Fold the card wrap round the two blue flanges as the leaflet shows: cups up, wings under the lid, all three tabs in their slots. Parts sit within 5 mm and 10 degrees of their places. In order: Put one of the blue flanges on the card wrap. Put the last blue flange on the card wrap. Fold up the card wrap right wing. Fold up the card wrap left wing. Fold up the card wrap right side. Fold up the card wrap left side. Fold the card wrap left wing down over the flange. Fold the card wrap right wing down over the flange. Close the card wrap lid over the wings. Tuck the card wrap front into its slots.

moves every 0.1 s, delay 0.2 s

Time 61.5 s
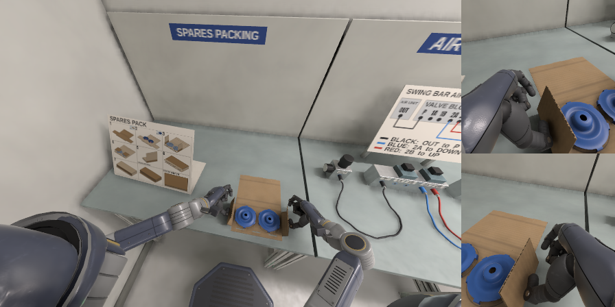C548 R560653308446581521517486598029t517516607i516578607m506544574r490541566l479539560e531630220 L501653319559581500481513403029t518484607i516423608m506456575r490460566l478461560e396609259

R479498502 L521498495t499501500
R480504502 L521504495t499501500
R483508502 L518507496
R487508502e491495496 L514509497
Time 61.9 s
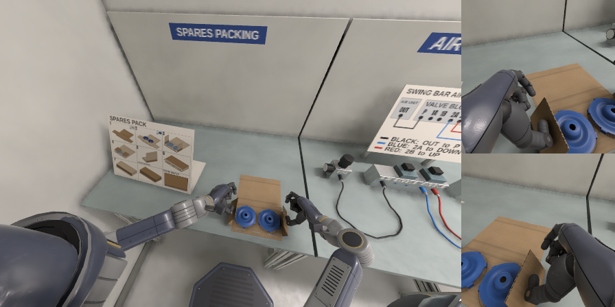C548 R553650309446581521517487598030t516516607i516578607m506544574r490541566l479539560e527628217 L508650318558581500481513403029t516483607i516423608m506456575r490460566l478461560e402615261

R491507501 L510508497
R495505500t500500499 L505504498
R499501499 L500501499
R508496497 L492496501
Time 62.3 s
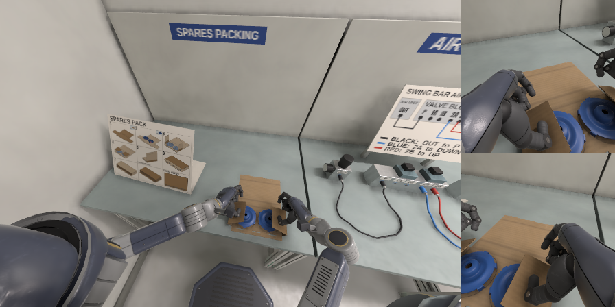C548 R548654311446581521517487598030t516516607i516578607m506544574r490541566l479539560e525626216 L513653317558581500481513403029t516483607i516423608m506456575r490460566l478461560e406619260

R518492496 L483492502
R523496495 L478496503
R524504495 L477504503
R523516495 L477516503
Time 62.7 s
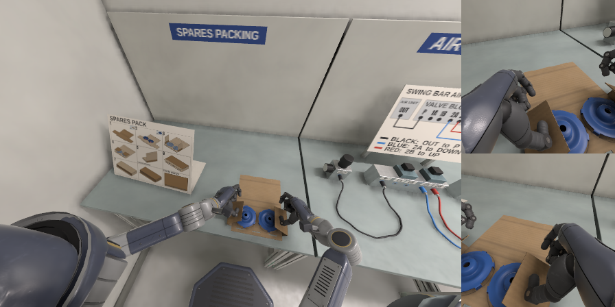C548 R553652310446581521517486598029t516517607i516578607m506544574r490541566l479539560e528628218 L508652318558581500481513403029t516484607i516423608m506456575r490460566l478461560e400614260

R521524495 L480524503
R512524497 L489524501
R503519499 L498518499
R498510499t500499500 L502510498
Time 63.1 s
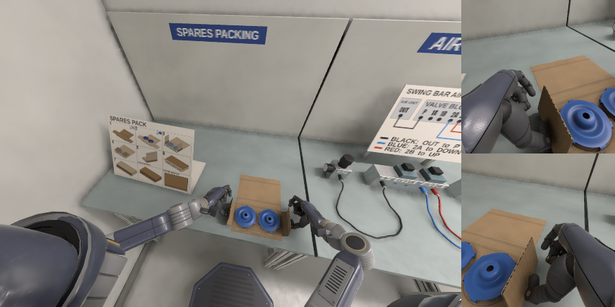C548 R562659308445581521517487598029t516517607i516578607m506544574r490541566l479539560e531630221 L499659319558581500481513403029t516484607i516423608m506456575r490460566l478461560e396610256

R497502499 L503503499
R495498500t500499500 L505498499
R493497500t500501500 L508496498
R491496501t501500500 L510495497
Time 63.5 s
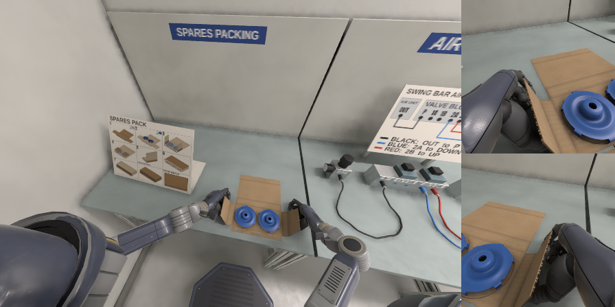C548 R561663308446581521517486598029t516516607i516578607m506544574r490541566l479539560e530630220 L500663319558581500481513403029t516484607i516423608m506456575r490460566l478461560e398612256

R491495501t501500500 L510494497t501500500
R494496500 L507496498
Lt502500500
Rt503499500 L503500498
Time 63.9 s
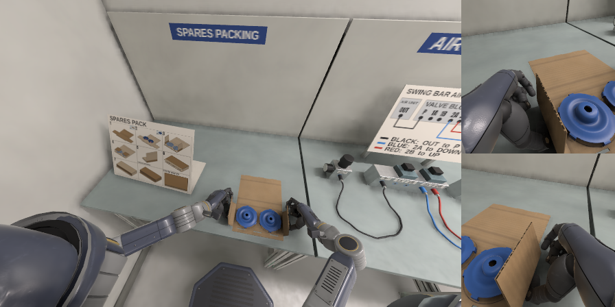C548 R558661309446581521517486598029t514517607i516578607m506544574r490541566l479539560e529629219 L503661319558581500481513403029t514483607i516423608m506456575r490460566l478461560e399613256

Rt504499500 Lt503501500
hold
Rt504499500
Rt504499500 Lt503501500
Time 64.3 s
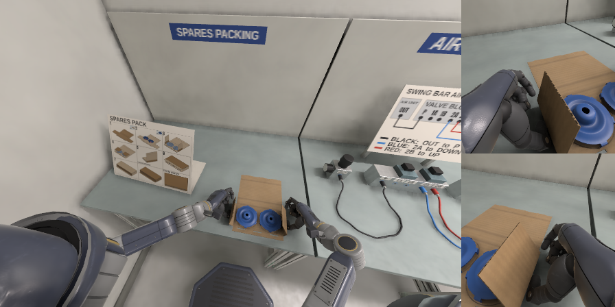C548 R558661309446581521517486598029t514517607i516578607m506544574r490541566l479539560e529629219 L503661319558581500481513403028t515483607i516423608m506456575r490460566l478461560e399614256

Rt504499500
hold
Rt504500500
hold
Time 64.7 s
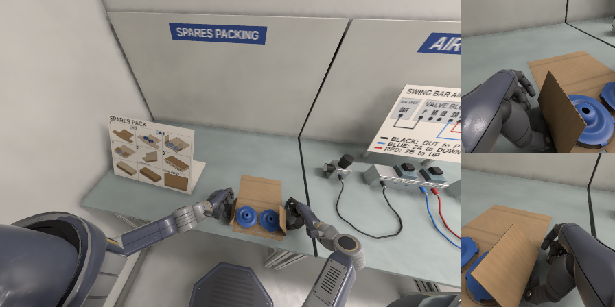C548 R558661309446581521517486598029t516517607i516578607m506544574r490541566l479539560e529629219 L503661319558581500481513403029t516483607i516423608m506456575r490460566l478461560e399614256

hold
hold
hold
Rt502499500 L504498498t502501501
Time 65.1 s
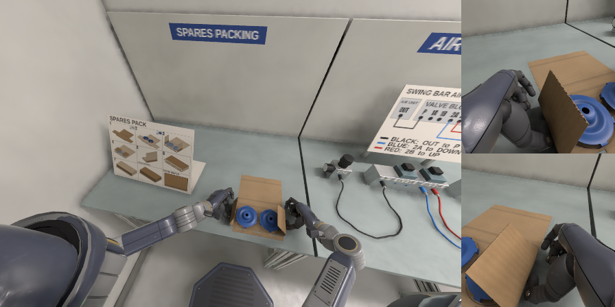C548 R557661309446581521517486598029t517517607i516578607m506544574r490541566l479539560e529629219 L503661319558581500481513403029t516483607i516423608m506456575r490460566l478461560e399614256

R499499499 L506497498
R498498500 L508497498
R496498500 L509497497t501501500
R494498500 L509497497
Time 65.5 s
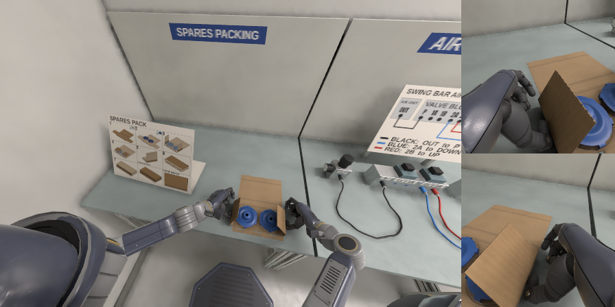C548 R557661309446581521517486598029t517516607i516578607m506544574r490541566l479539560e529629219 L504661319558581500481513403029t516483607i516423608m506456575r490460566l478461560e401615257

R494498500e495498501 L509498497
L506498498
hold
R499499499
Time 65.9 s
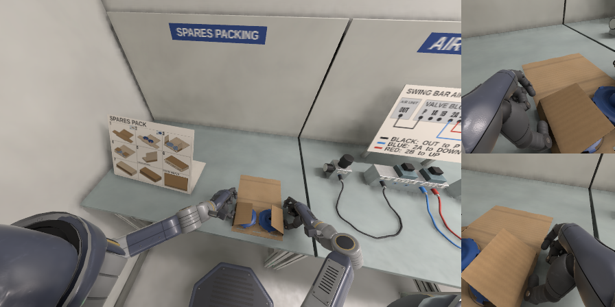C548 R556661309446581521517486598029t517516607i516578607m506544574r490541566l479539560e527628219 L508660318558581500481513403029t516484607i516423608m506456575r490460566l478461560e403617257

hold
Rt501500499
Re504500496
Re508501492
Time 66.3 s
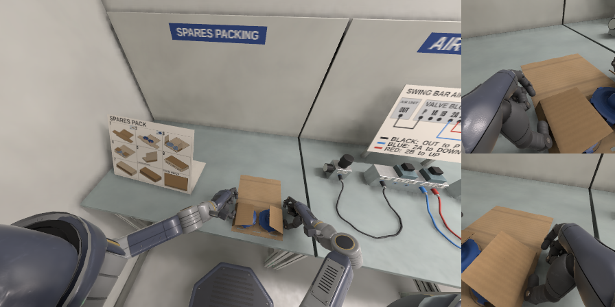C548 R555661309446581521517486598029t517516607i516578607m506544574r490541566l479539560e527628219 L508660318558581500481513403029t516484607i516423608m506456575r490460566l478461560e403617257

Rt501499500e510501491
Re510501491
Re510501491 Lt501500500
Rt500499500 L500502499
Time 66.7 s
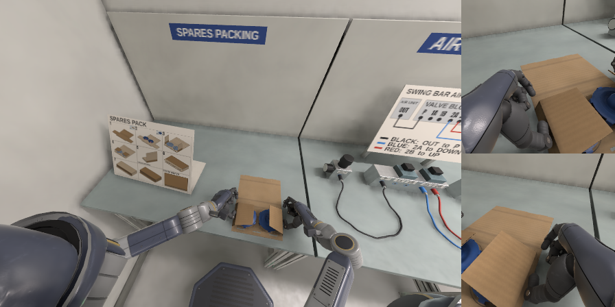C548 R555661309446581521517486598029t517517607i516578607m506544574r490541566l479539560e531629215 L508660318558581500481513403029t516484607i516423608m506456575r490460566l478461560e403617257

R499499499e506501495 L498504499
Re505500495 L497506499
R498498499 L497506499
R497498499 L498504499
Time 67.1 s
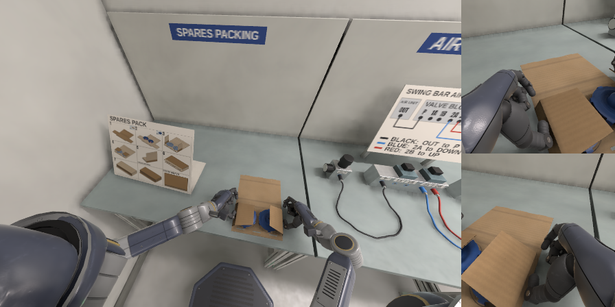C548 R555660309445581521517487598029t516517607i516578607m506544574r490541566l479539560e534629213 L507661318558581500481513403029t517484607i516423608m506456575r490460566l478461560e402616256

R497499499 Lt499500500
R498499499 L500498499
R499497499 L501492499
R500495499t502499500 L502488499
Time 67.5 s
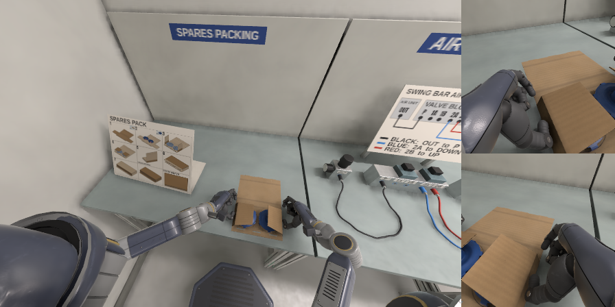C548 R555660309446581521517486598029t515517607i516578607m506544574r490541566l479539560e534629212 L506662318558581500481513403029t517483607i516423608m506456575r490460566l478461560e402616256

R501494499 L501488499
R499493499 L503489498
R494491500 L507491498
R487492502 L514492497
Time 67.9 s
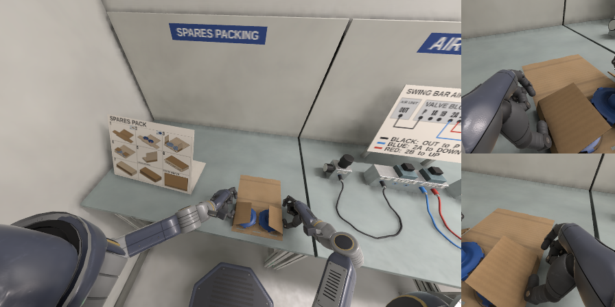C548 R555658309445581521517487598029t517516607i516578607m506544574r490541566l479539560e534629212 L507658318559581500481513403029t516483607i516423608m506456575r490460566l478461560e402616257

R480496503500500498500 L521495495501500502500
R476499503500500497500 L524499495501500503500
R476501503500500497500t499500500 L524501495501500503500
R483502504 L518500495503502505500
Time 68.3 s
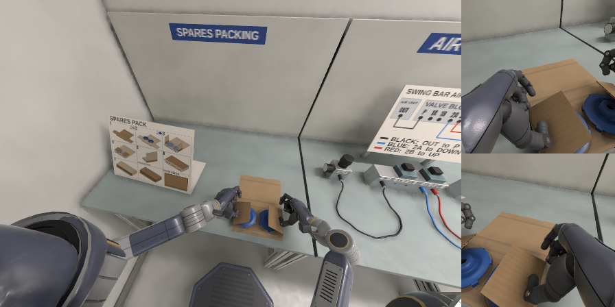C548 R548655311447582520517486598030t517516607i516578607m506544574r490541566l479539560e533627208 L514655316557582500481513403029t516483607i516423608m506456575r490460566l478461560e409621259

R493501504500499501500 L510498495508507507500
R500501505499499504500 L505497496511511509500
R502501505499499505500 L504496496512512509500
R502500505500499505500 L504497495512512509500
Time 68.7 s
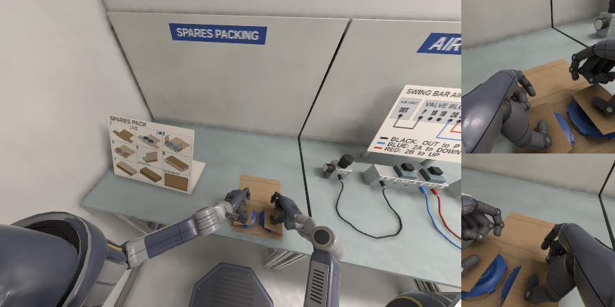C548 R542656313447583519516487598030t516516607i516578607m506544574r490541566l479539560e534628209 L520655315550587503472519406029t516483607i516423608m506456575r490460566l478461560e414624262

R502500505500499504500 L504498494511512509500
R502500505500499504500 L505498494511512509500t500501500
R502500505499499505500 L505498494512512509500
R501500503 L504498494512512509500
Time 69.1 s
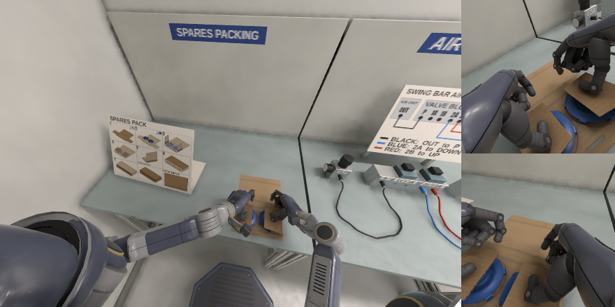C548 R542656315441579518515489598030t516516607i516578607m506544574r490541566l479539560e537630212 L521654313538592510452529417029t516483607i516423608m506456575r490460566l478461560e413622268

R501500501500500501500t499501499 L504499494511512509500
L505499493511512508500
L505499493511512508500
L505500492511512509500
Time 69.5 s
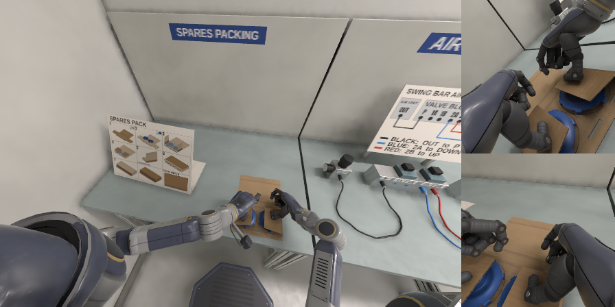C548 R543656317438577516515491598029t516517607i516578607m506544574r490541566l479539560e538631214 L523654311528594521434534433029t516484607i516423608m506456575r490460566l478461560e413620274

L505500493512512509500
Rt500499500 L505500493512512509500
L505501493511512509500t500499500
L505501492511512509500
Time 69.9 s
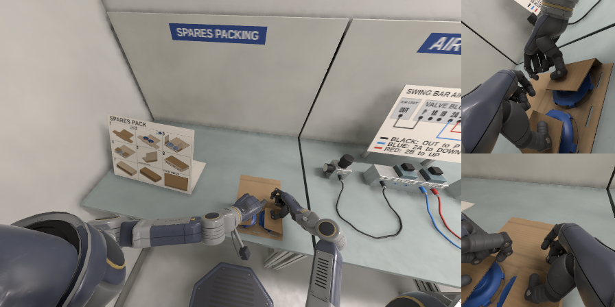C548 R543656317438577517515491598028t516517606i516578607m506544574r490541566l479539560e538631214 L525654309520592533418534453029t516484607i516423608m506456575r490460566l478461560e415617281

Rt500499500 L504502492511512509500
L504502492511512509500e507491520
Rt500499500 L505502492512512509500
L505502493512512509500t501501500
